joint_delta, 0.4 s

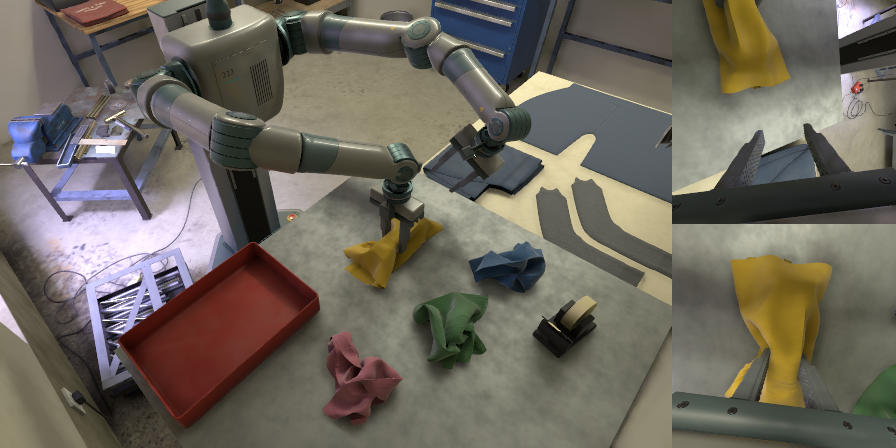R joints 102 7 -118 72 -71 69 -31, 694 -6 33, 2 0 -100, 100 1 2, 43. L joints 100 15 -121 43 -50 106 -66, 682 217 105, -50 -1 -87, -87 -1 50, 64. Torso joints 659. Base. Camera 1134 -585 887, -51 45 -73, 70 71 -5

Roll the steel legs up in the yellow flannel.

R507504495521487487518490 L501500500501500500500500 B500500500
